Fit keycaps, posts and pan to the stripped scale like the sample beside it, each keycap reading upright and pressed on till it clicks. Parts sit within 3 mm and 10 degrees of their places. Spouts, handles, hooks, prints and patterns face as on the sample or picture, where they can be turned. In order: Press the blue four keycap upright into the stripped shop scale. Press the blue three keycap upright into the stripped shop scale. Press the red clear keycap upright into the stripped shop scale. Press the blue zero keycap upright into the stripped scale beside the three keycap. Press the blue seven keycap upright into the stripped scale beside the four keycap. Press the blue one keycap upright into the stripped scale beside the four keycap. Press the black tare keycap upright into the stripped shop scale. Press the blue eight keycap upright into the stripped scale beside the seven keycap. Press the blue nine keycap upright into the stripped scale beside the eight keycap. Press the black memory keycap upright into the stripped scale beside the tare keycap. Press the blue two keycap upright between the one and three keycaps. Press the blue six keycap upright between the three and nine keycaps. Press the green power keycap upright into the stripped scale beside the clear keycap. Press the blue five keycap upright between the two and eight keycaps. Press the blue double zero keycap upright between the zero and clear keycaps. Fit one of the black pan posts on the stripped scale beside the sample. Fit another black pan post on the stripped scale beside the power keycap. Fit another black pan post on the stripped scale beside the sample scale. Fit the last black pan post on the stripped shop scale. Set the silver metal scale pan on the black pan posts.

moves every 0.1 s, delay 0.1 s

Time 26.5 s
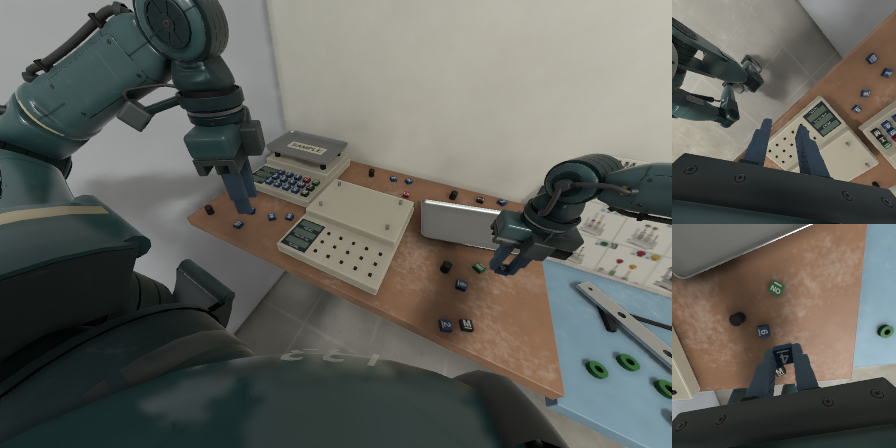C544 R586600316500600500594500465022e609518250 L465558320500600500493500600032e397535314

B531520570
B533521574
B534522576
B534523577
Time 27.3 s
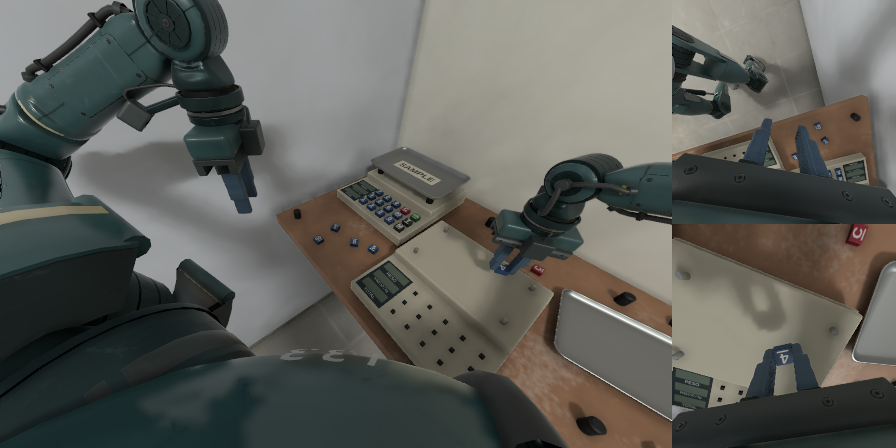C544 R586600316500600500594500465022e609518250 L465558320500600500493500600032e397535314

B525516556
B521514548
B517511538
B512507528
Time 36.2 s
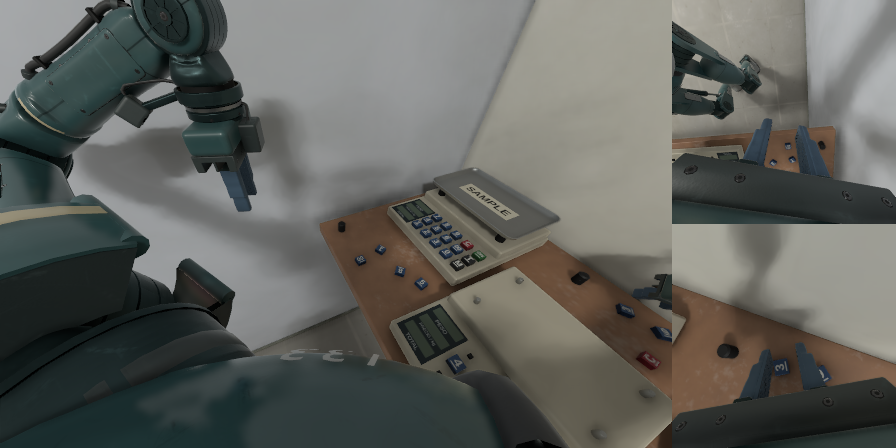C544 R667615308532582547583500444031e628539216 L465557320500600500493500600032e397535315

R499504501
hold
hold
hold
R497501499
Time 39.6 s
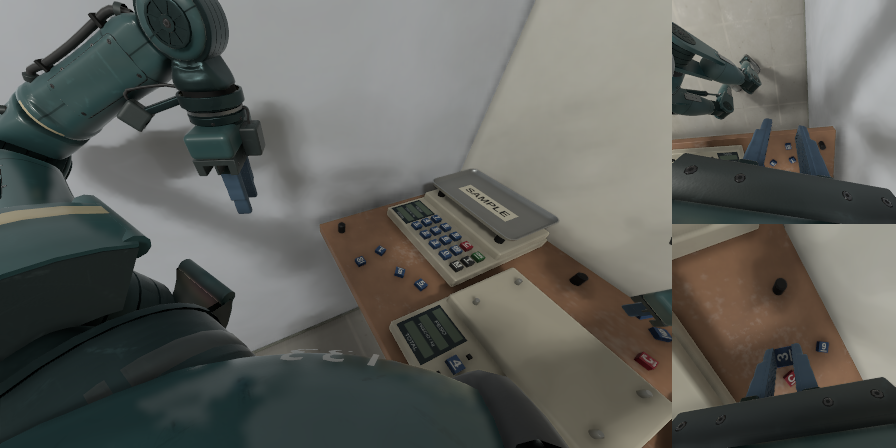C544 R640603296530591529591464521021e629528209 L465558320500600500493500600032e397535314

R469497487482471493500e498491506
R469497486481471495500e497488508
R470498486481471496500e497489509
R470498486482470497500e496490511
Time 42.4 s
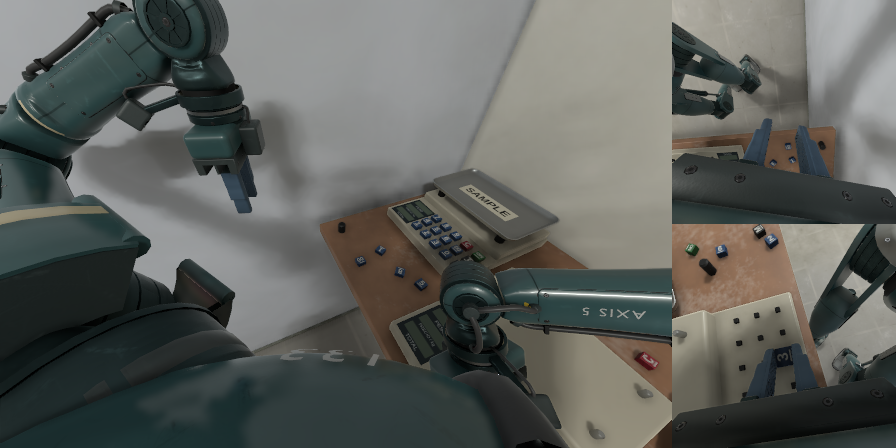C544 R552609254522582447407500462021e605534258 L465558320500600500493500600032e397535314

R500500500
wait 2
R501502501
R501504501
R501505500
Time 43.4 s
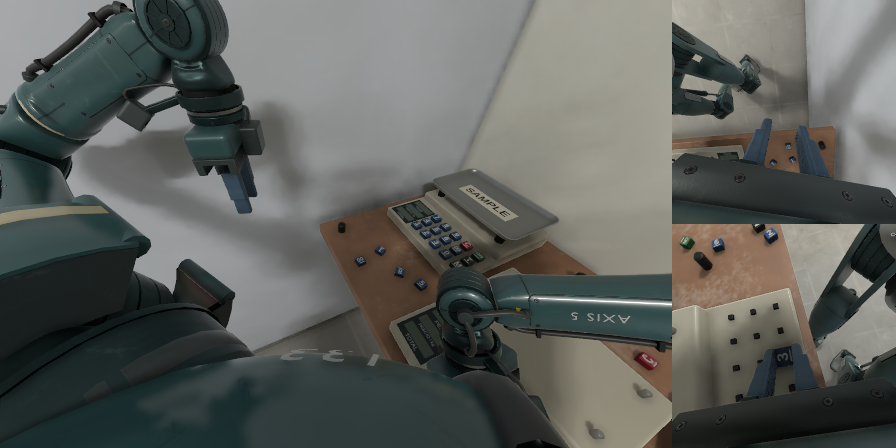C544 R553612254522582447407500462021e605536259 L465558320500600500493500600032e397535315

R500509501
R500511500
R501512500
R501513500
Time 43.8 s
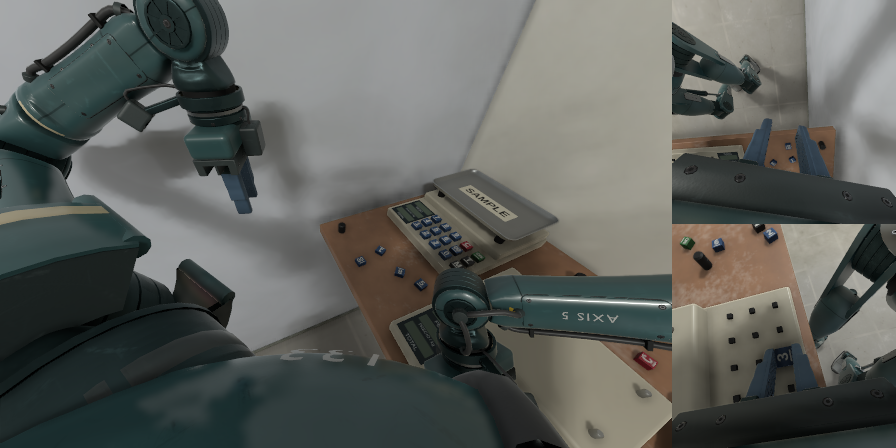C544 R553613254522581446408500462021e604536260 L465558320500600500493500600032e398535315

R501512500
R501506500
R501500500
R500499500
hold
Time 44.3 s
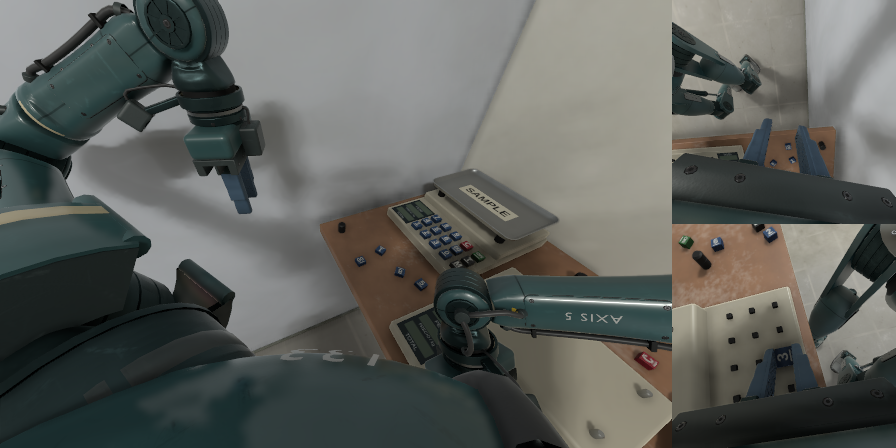C544 R553612254522582447407500462021e605536259 L465558320500600500493500600032e397535315

hold
hold
R500499500501500500510
R500499500501500500504
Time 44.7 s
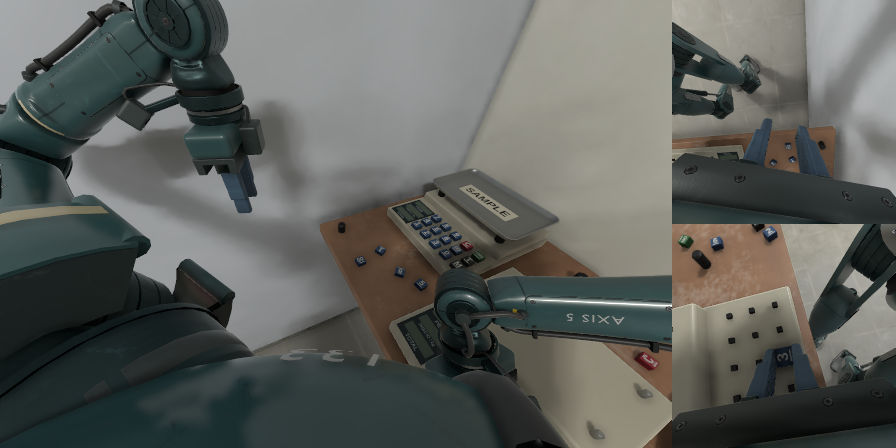C544 R553613254522582447407500462021e605536259 L465558320500600500493500600032e397535315

R501498500
R501493500
R503487501501502499507
R513484504503510494500
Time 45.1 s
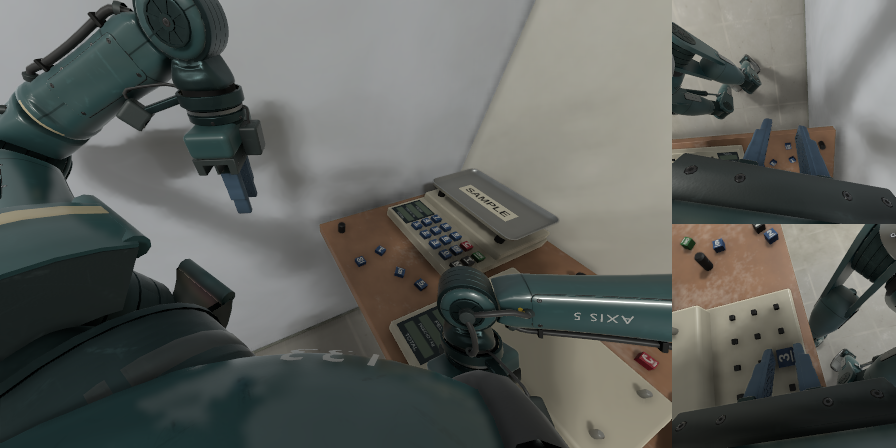C544 R553609254522582448407501463027e606534258 L465558320500600500493500600032e397535314

R524483506507518489500
R533486508509524486500e517476476
R537491510510528485500e518478473
R538494511511529485500e516483473
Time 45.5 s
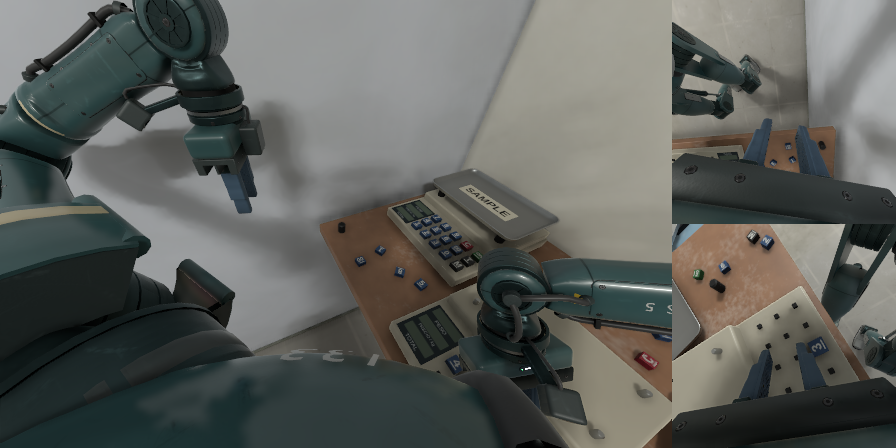C544 R567603258520585451403523499032e613524248 L465558320500600500493500600032e397535315

R539496510511529485500
R539497510510530485500
R539497510510530485500
R539498510510530486500
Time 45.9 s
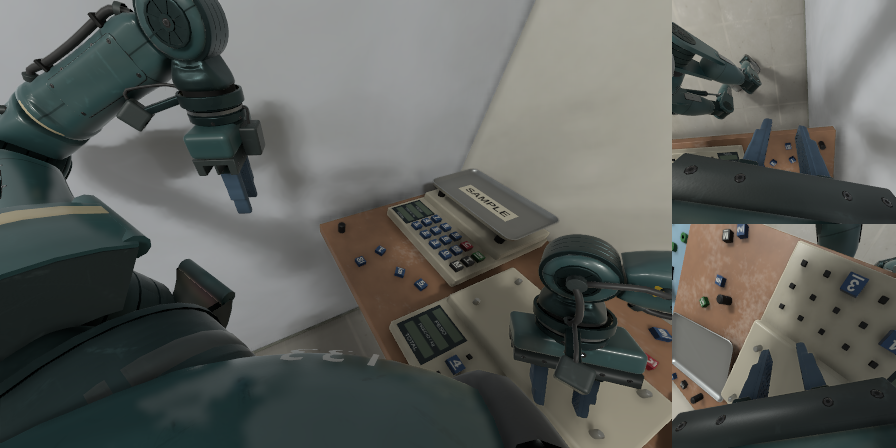C544 R584602262519588456420540546032e619520236 L465558320500600500493500600032e397535314

R539500510510530487500e507495481
R539501510509530487500e506495483
R539501510509530487500e508504483
R539501510510531488500e510512481
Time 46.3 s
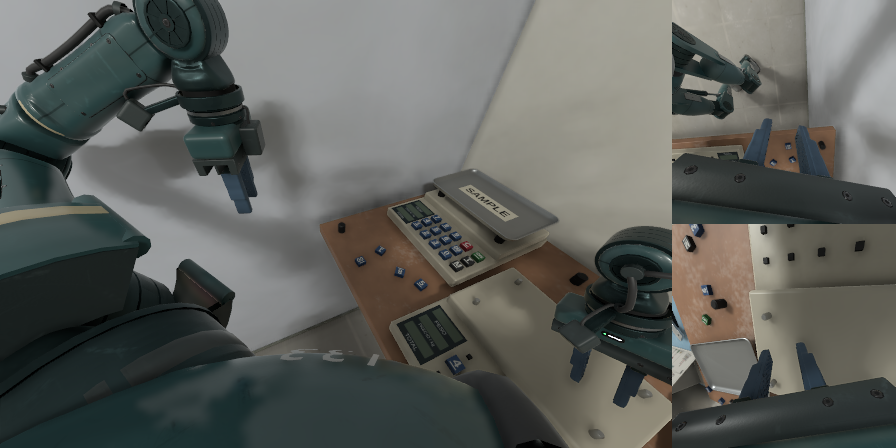C544 R601602267517590461460543581032e623520228 L465558320500600500493500600032e397535314

R538502510510531488500e507508485
R538503510509531489500
R538503511509532489500
R539504510509532490500e505511491
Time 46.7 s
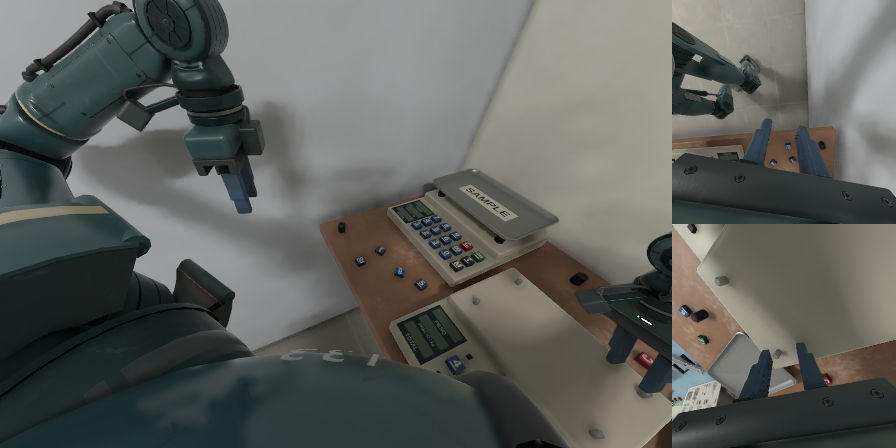C544 R618603272515593466511532594032e625523222 L465558320500600500493500600032e397535314

R539505510509532490500e505514492
R539506509509532490500e503510496
R538507510509532491500e501506501
R538509510508532492500
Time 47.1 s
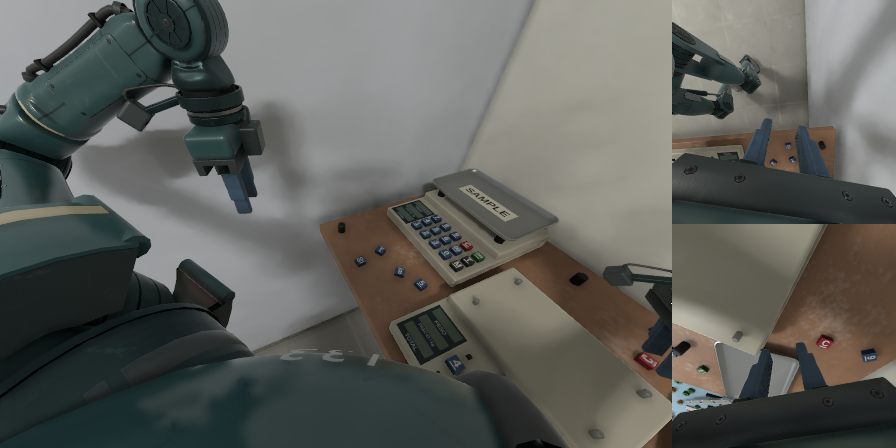C544 R636606276513595472559515579032e626527221 L465558320500600500493500600032e397535314

R538512510508531492500
R532519509507527493500
R524524507506520495500
R513522504503511497500
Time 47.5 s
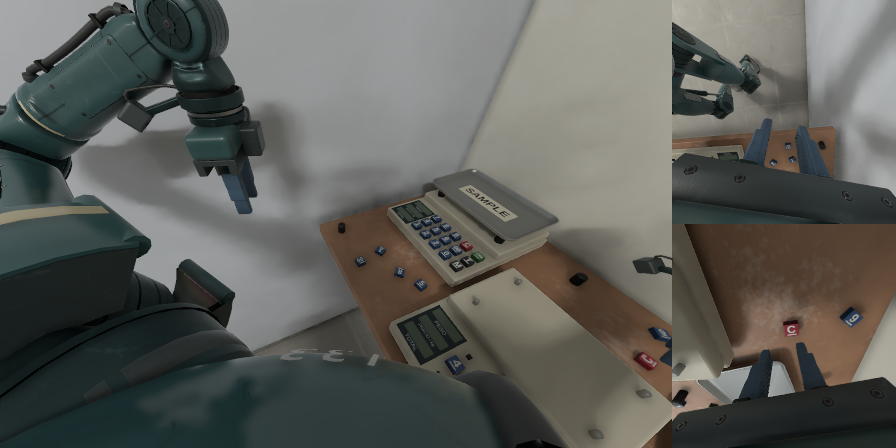C544 R650614280512597477587501550032e626533225 L465558320500600500493500600032e397535314

R504517502
R500509500
hold
hold
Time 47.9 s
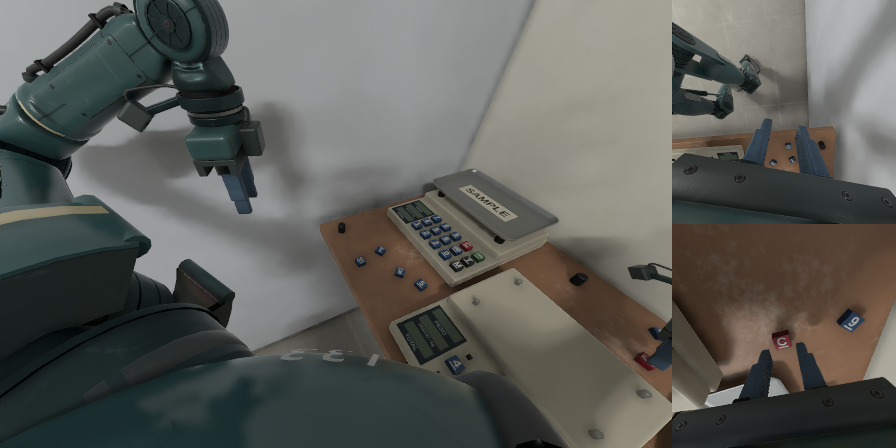C544 R651618280512597477588500547032e626536226 L465558320500600500493500600032e397535314

hold
R499504501
R499508501500499500500
R500511500500498500500
R500512500
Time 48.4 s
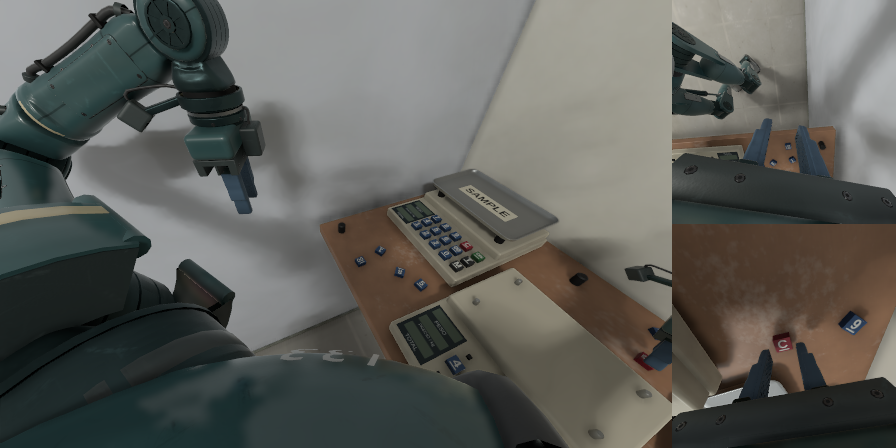C544 R651621280513597477588500548032e626537227 L465558320500600500493500600032e397535314

R499510500
R499506500
R500503500
hold
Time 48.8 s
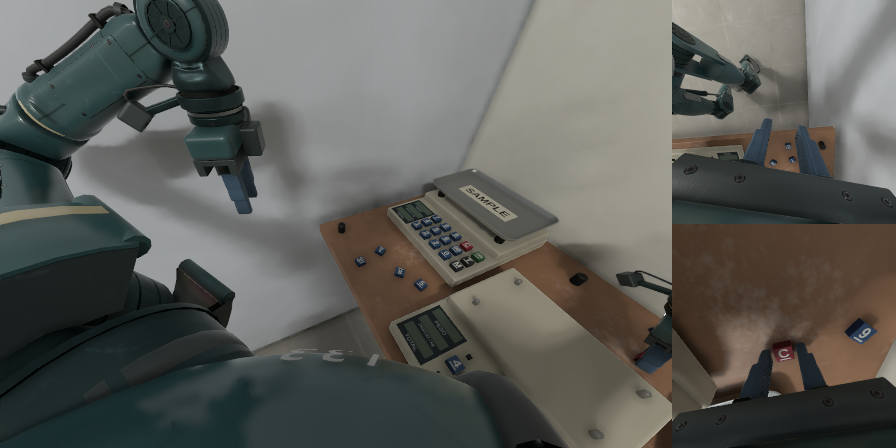C544 R650624280513597477587500549032e625539227 L465558320500600500493500600032e397535314

hold
R500500500500500500478
hold
hold
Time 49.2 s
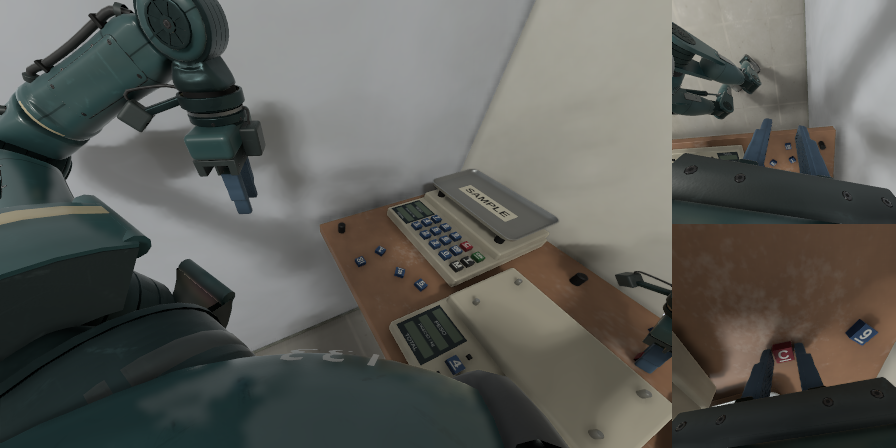C544 R650625280513597477587500549023e625539227 L465558320500600500493500600032e397535314

hold
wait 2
R500493500
R500485500
R499472500
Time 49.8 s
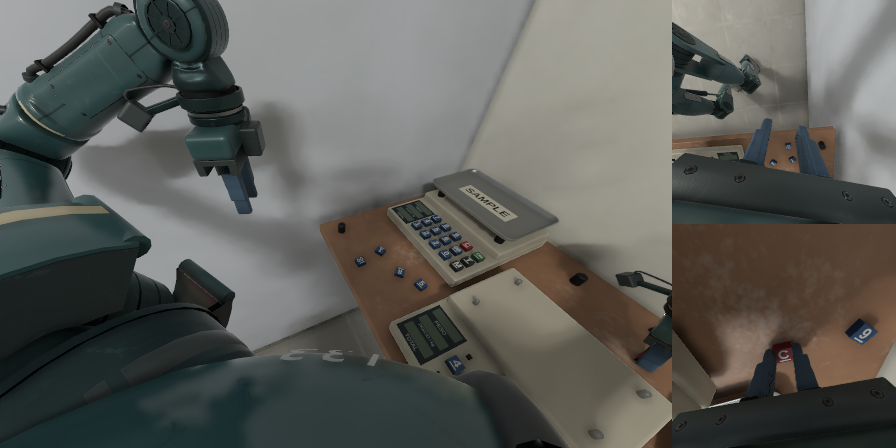C544 R650622280513597477587500549022e626537226 L465558320500600500493500600032e397535314

R496463499501502500500
R486465495502509500500
R475474491502515501500e502481482
R470482489502518501500e502486482
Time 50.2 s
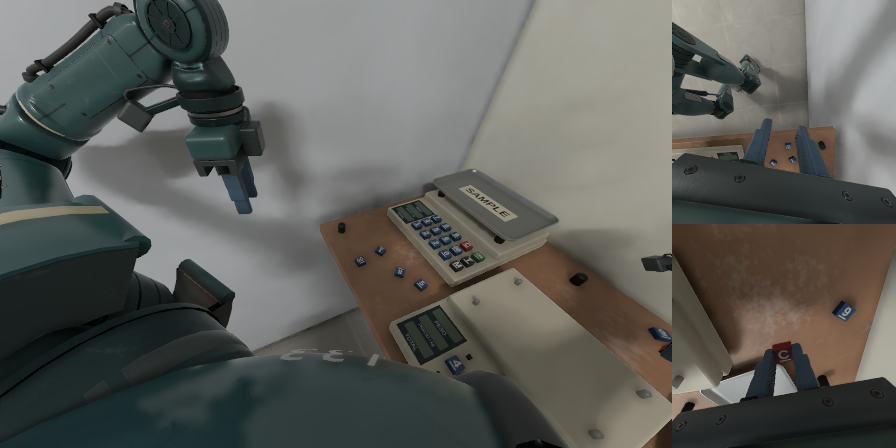C544 R646608279511597479591499540022e627529220 L465558320500600500493500600032e397535314

R469487490503519501500e502491482
R470491490503519501500
R470492489502519501500
R469493489501519501500
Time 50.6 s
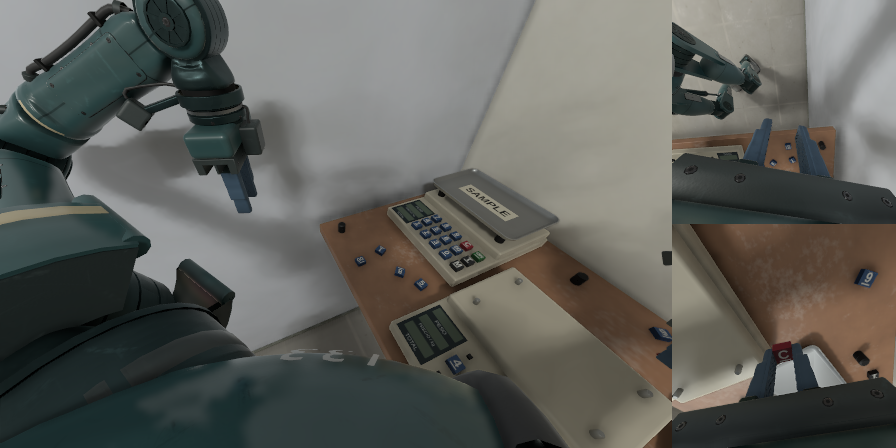C544 R633602274504598481599498513022e628526212 L465558320500600500493500600032e397535315

R469495490501519501500
R469495490501519501500
R470496490501519501500
R470496490501519501500
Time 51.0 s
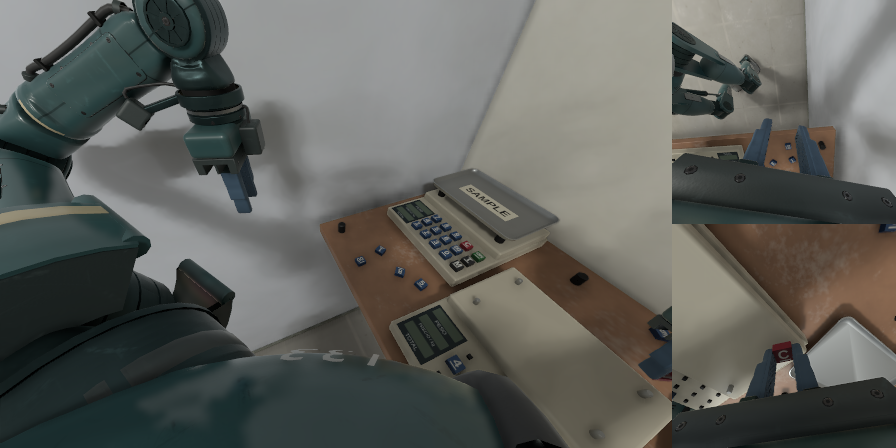C544 R619600269498598482599499484022e628525207 L465558320500600500493500600032e397535315

R470497490501519502500
R469497490500519502500
R469498490500519502500
R470499490500519501500e499496495
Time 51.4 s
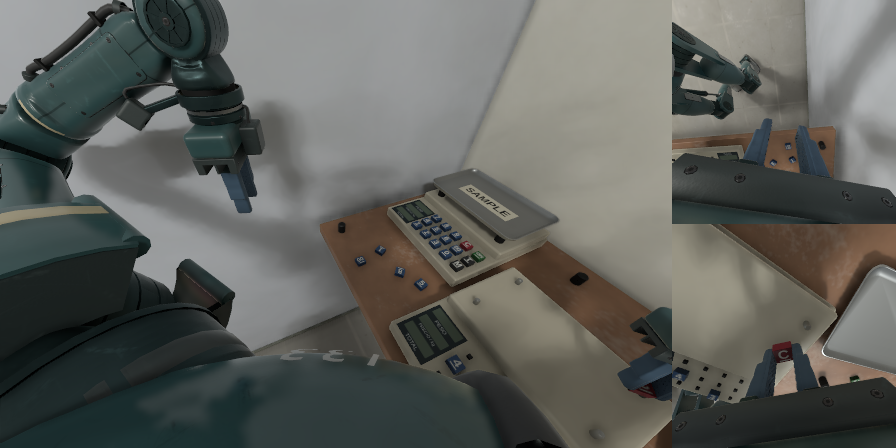C544 R605598265492598485590501456022e628525202 L465558320500600500493500600032e397535315

R470499489499519502500
R469500490499519502500
R470501490498519502500
R470502490498518502500
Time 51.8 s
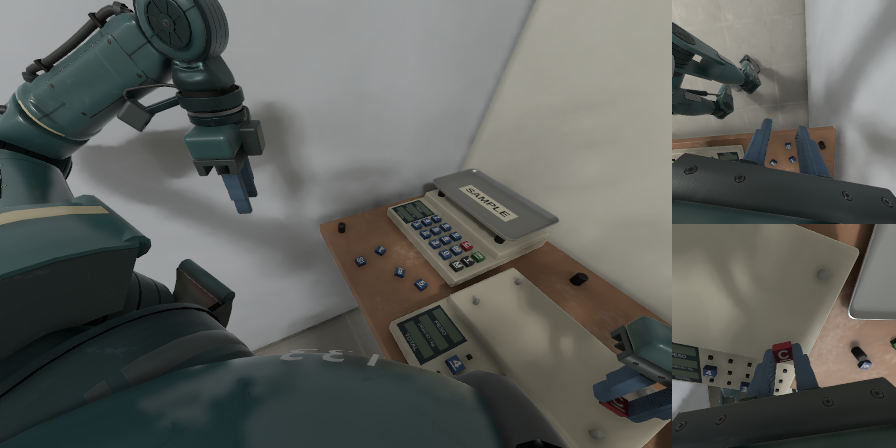C544 R592598260486598487573502432022e628524200 L465558320500600500493500600032e397535315

R470503490498518502500
R469505490498519502500
R470508490498518503500
R475516491498515502500
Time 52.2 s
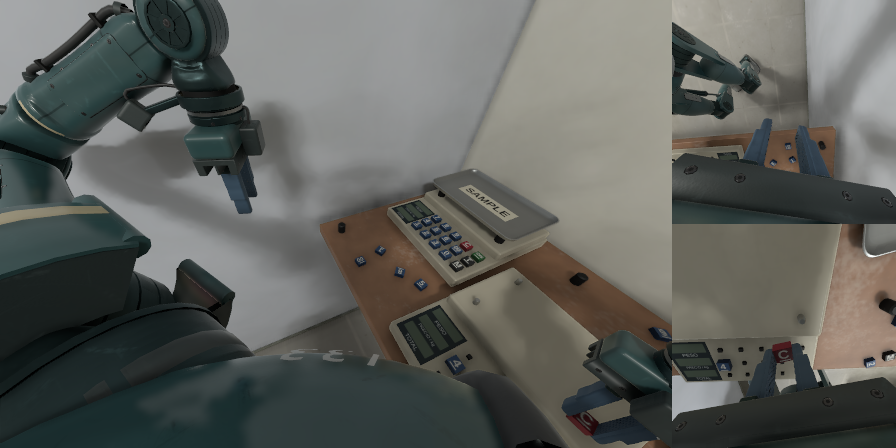C544 R578600255480597489551501414022e628525201 L465558320500600500493500600032e397535314

R481522493498512502500
R490521497499507501500
R498515499e502511502
R500508500e501508501
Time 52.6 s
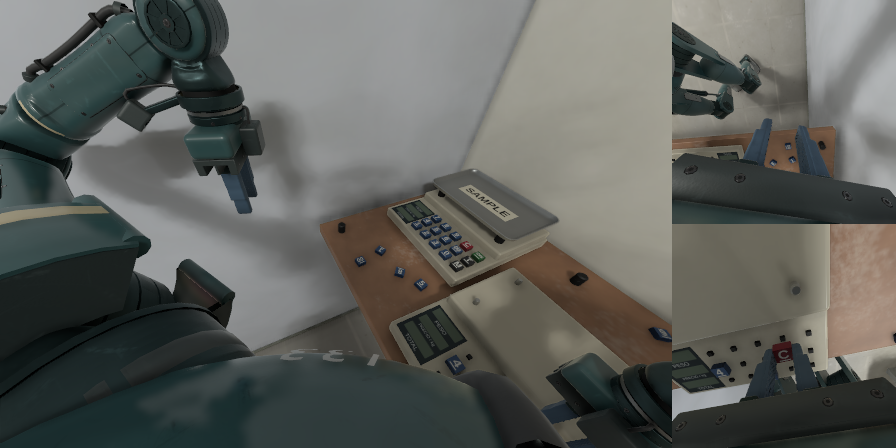C544 R571609253476597490538500408022e629530204 L465558320500600500493500600032e397535314

Re500503501
hold
hold
hold
R500503500
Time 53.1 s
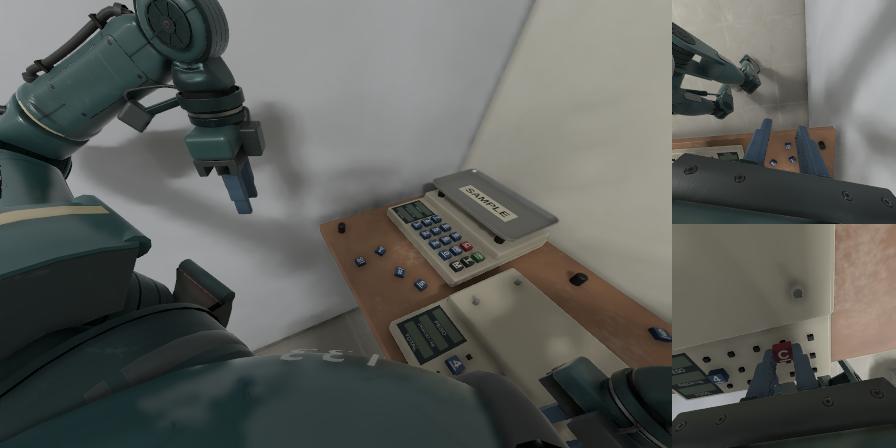C544 R571610253476597490538500408022e629530204 L465558320500600500493500600032e397535314

R499506500
R499506500
R500505500
R500505500
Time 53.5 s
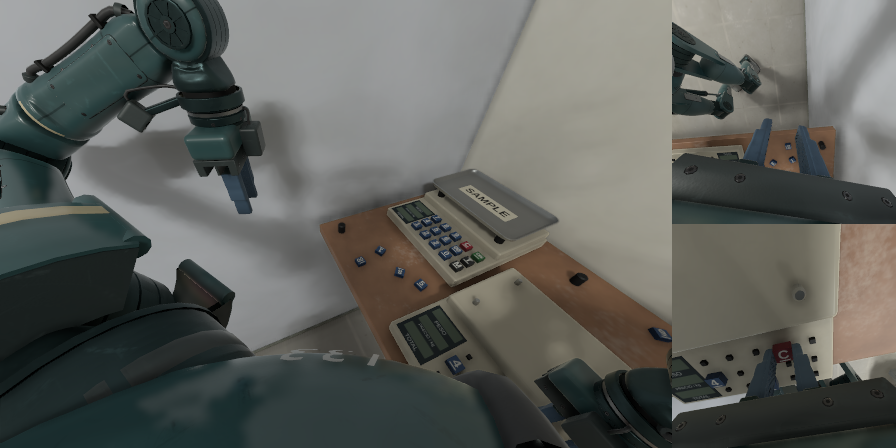C544 R571612253476597490538500408022e629531205 L465558320500600500493500600032e397535314

R500506500
R500508500
R500509500
R501512500
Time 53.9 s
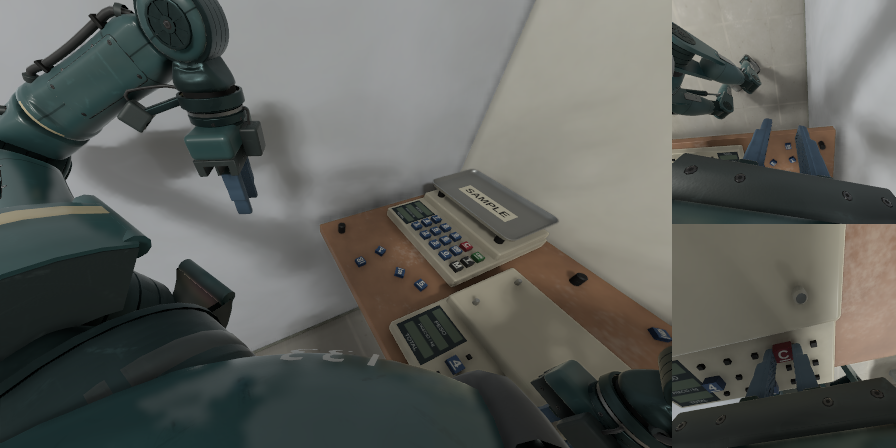C544 R571614253476597490539500408022e630532206 L465558320500600500493500600032e397535315

R501514500
hold
R501513500
R501507500
R500500500
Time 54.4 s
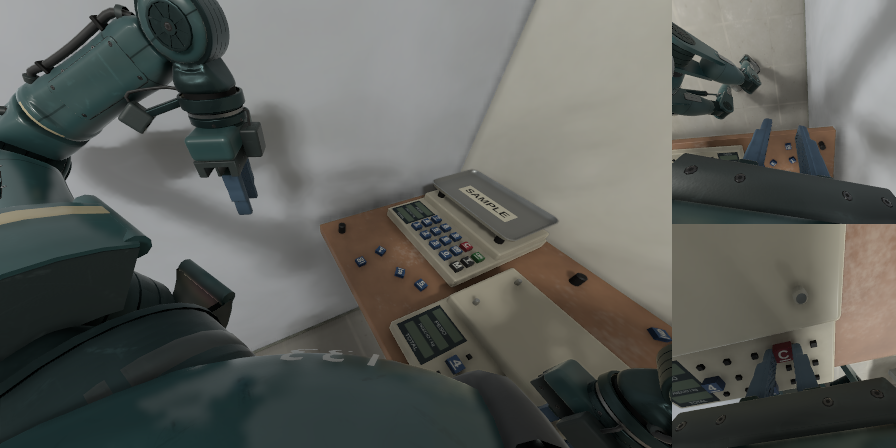C544 R571614253476597490538500408022e630532205 L465558320500600500493500600032e397535314

R500499500
hold
hold
hold
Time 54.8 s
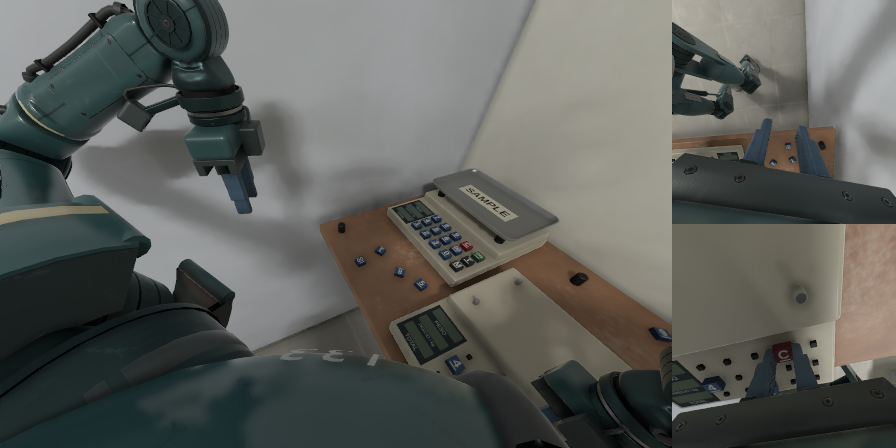C544 R571614253476597490538500408022e629532205 L465558320500600500493500600032e397535314

hold
R500500500500500500510
R500500500500500500504
R500499500
R500494500
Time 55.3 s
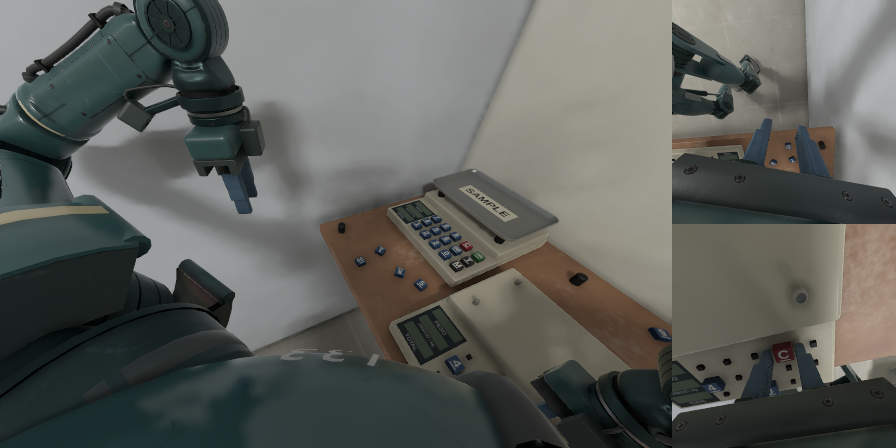C544 R571614253476597490538500408026e629532205 L465558320500600500493500600032e397535314

R501487499500500500505
R508479497499502499500
R517473493498504497500
R532478487496507493500
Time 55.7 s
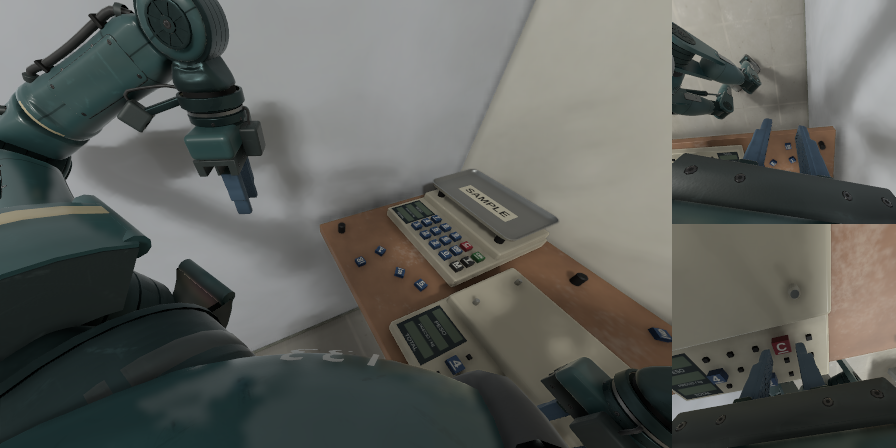C544 R574606252478597489536498407031e629529199 L465558320500600500493500600032e397535314

R546488482493510490500e497497466
R553495479492512489500
R554497478493512488500
R555499478493512488500
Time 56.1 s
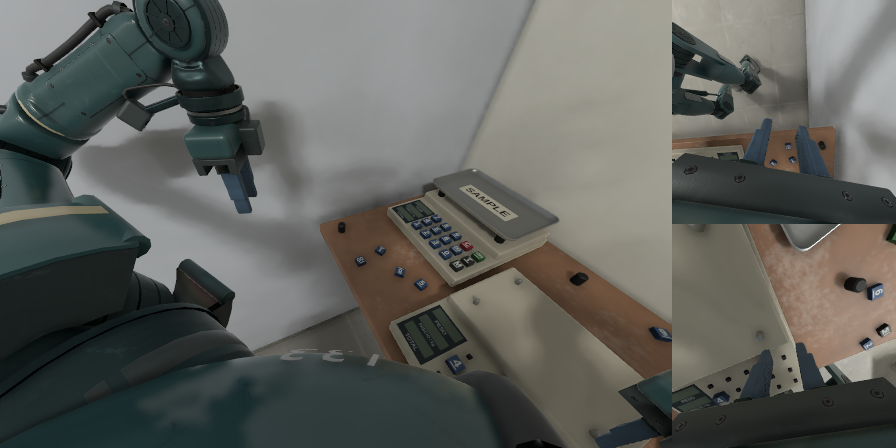C544 R594601244490598483520486403031e627530184 L465558320500600500493500600032e397535314

R555501478494512487500
R555502478494512487500
R555503478494512487500
R555504478495511486500
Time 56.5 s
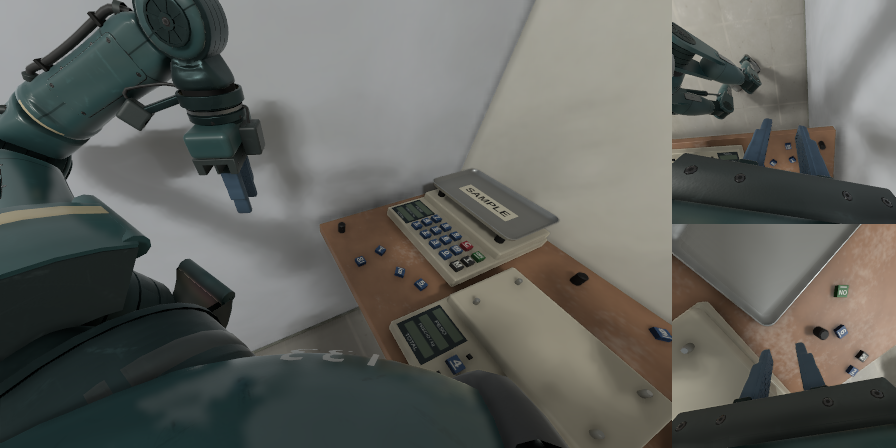C544 R618601235504597475499476403031e624535174 L465558320500600500493500600032e397535315

R555505478496511485500
R555505478496512485500
R555505478497512486500
R555506479497511485500
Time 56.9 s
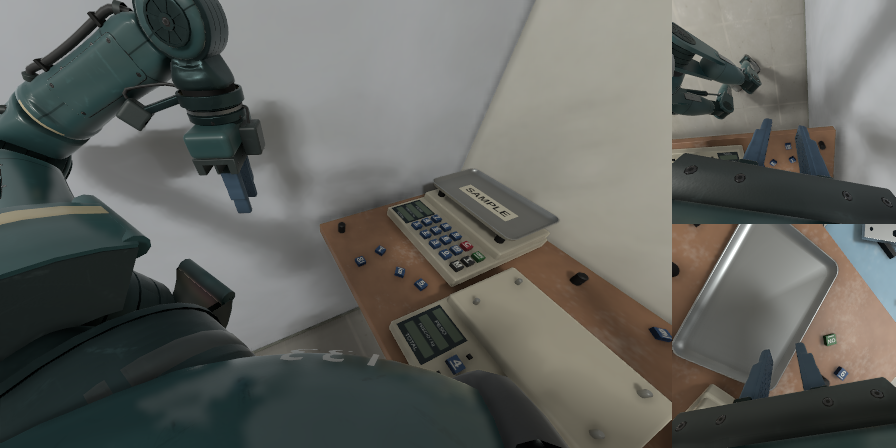C544 R644603224520592467473473407031e622538169 L465558320500600500493500600032e397535315

R555507479497510485500
R555507479498510485500
R554508479499510484500
R554509479499510484500
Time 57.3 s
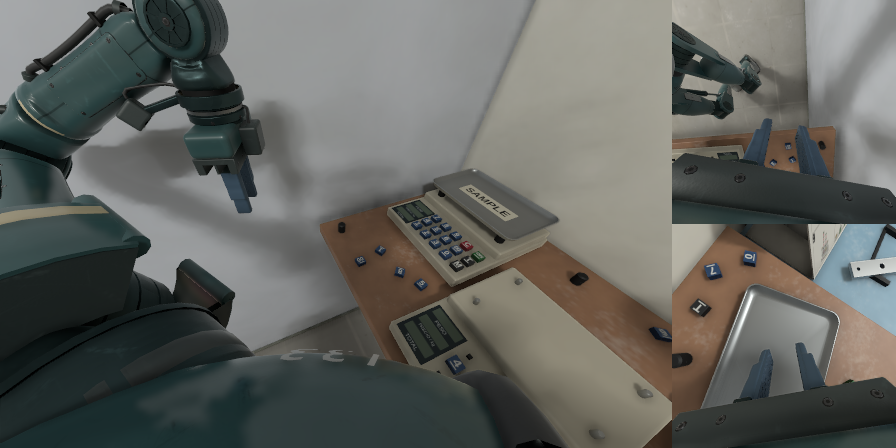C544 R665605216532587461456478413031e623539169 L465558320500600500493500600032e397535315

R554510479500509485500
R554511480500509484500
R552512480500509484500
R546514483500507486500
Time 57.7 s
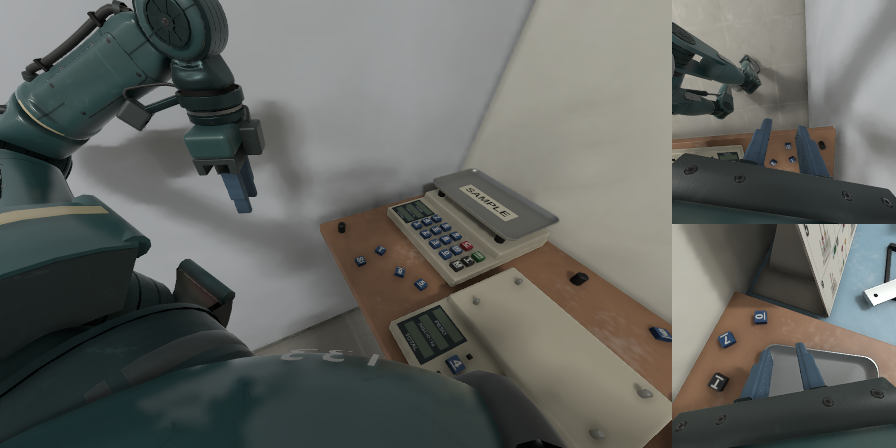C544 R691611206546577455437491422031e625539175 L465558320500600500493500600032e397535315

R538515486501505488500
R526514491501503492500
R514512496500501496500
R505507499500500498500e500505504
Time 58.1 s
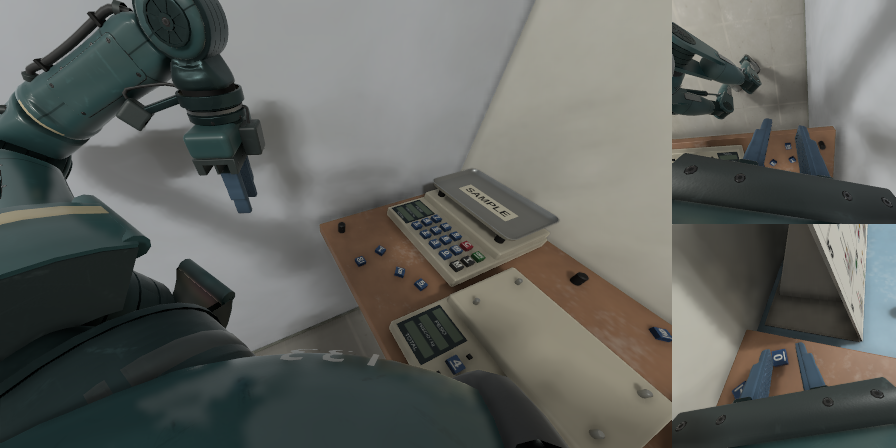C544 R702616202551572452432499426031e627541182 L465558320500600500493500600032e397535315

Re500504499
hold
hold
R502504501
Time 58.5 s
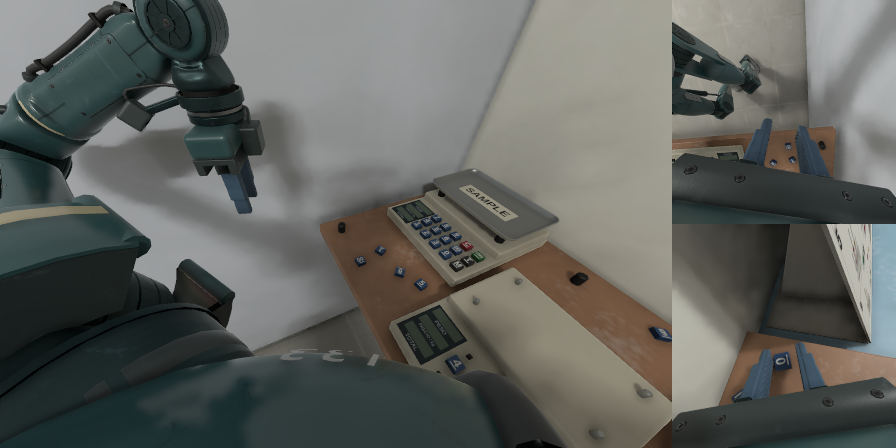C544 R703617202552571453433500426031e627542181 L465558320500600500493500600032e397535315

R504508502
R504511502500499500500
R503511501
R501509501
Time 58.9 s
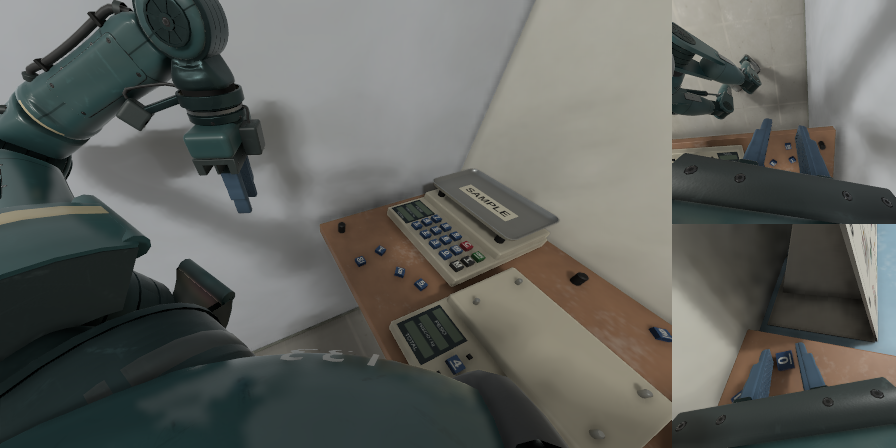C544 R705621202552571453433500426031e628544185 L465558320500600500493500600032e397535315

R500506500
R500503500
hold
hold
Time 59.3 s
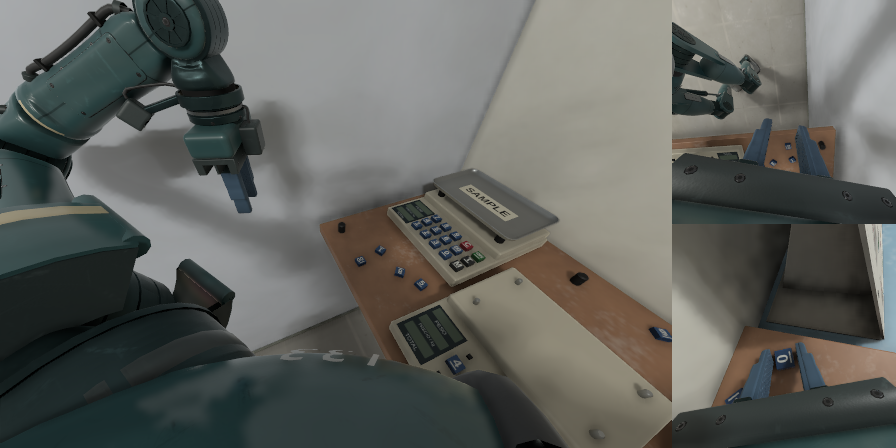C544 R705623202552571453433500426031e628544186 L465558320500600500493500600032e397535315

R500500500500500500479
hold
hold
hold
hold
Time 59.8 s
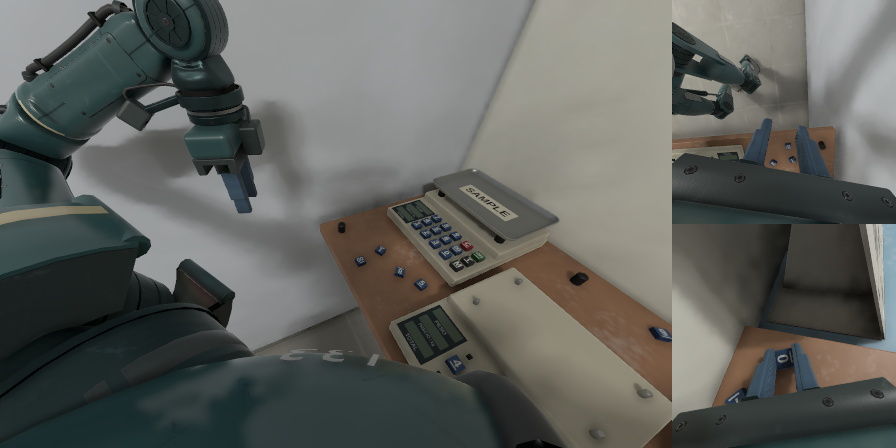C544 R705623202552571453433500426021e628544186 L465558320500600500493500600032e397535315

hold
R498493501498498501500
R494487502496496503500
R486485504492490508500
R478486506487483513500
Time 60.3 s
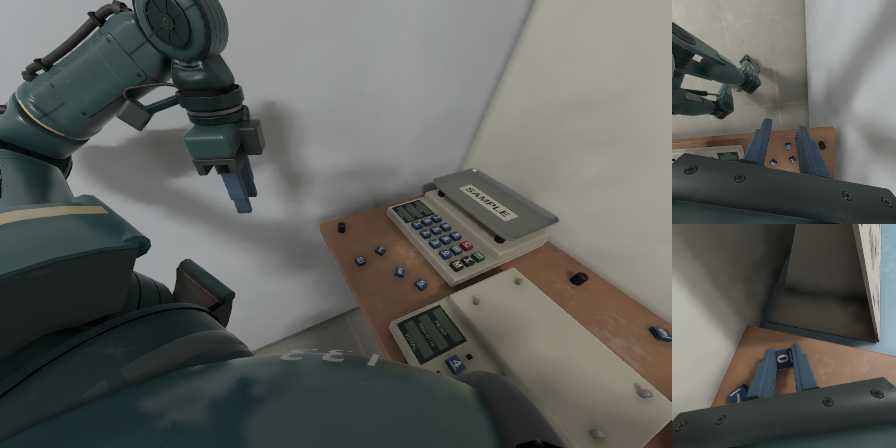C544 R703619203552571452437494422021e627542182 L465558320500600500493500600032e397535315

R473488507483479516500
R471490508482477518500
R470492509482477518500
R470493509482477518500
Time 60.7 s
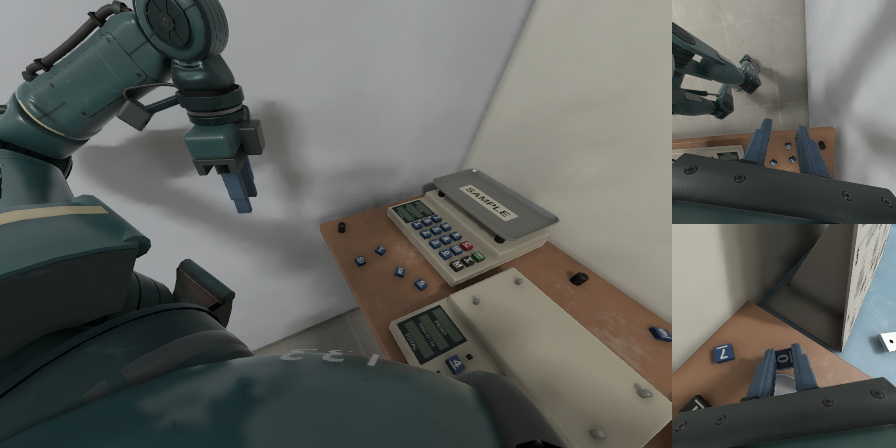C544 R690614206550571451471461413021e626541177 L465558320500600500493500600032e397535315

R470493509482476519500
R471494508482476519500
R471495508482477519500
R470495509483477519500
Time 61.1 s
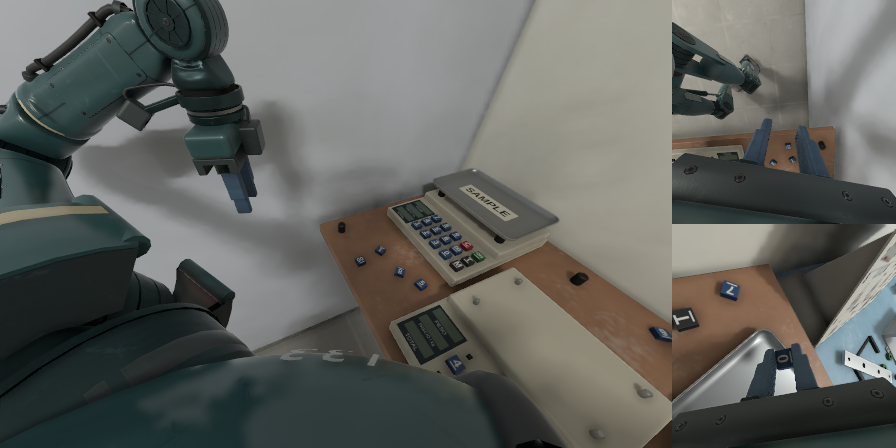C544 R677611210549571450516436425021e625540174 L465558320500600500493500600032e397535315

R470495510483476519500
R470496509483476519500e501496503
R470496509483477520500e502495506
R470497508483477520500e502496506 Le499499499
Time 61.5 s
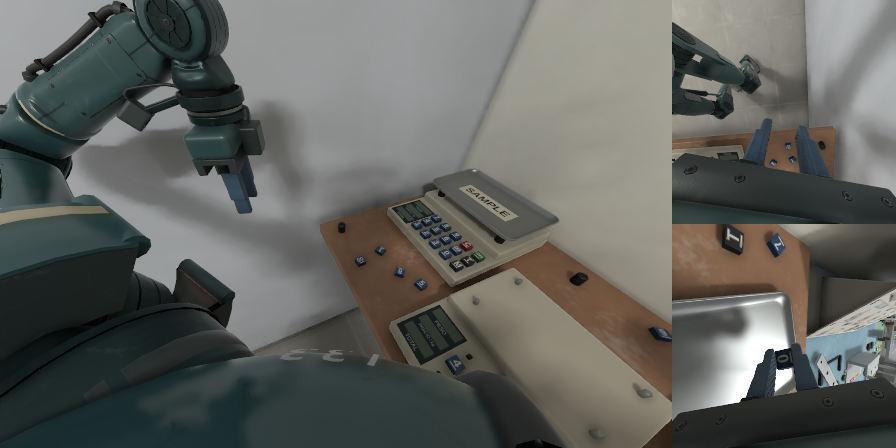C544 R664610214546572448558431457021e625540175 L465558320500600500493500600032e397535314

R470497509484477520500e502498506
R470496509484477520500e502498507
R470497509484476520500e503496510 Le500501500
R471497509484476520500
